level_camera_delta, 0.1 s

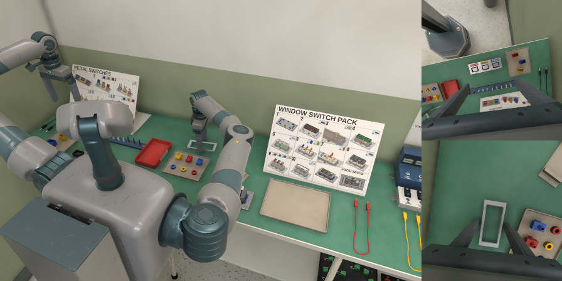R -67 974 1137, 0 100 0, -23 0 -97, 76. L -625 692 1097, 0 100 0, -91 0 42, 128. Base. Camera 992, -2 64 77, 100 3 0

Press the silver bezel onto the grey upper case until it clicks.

R499503500500500500500 L500500500500500500500 B500500500
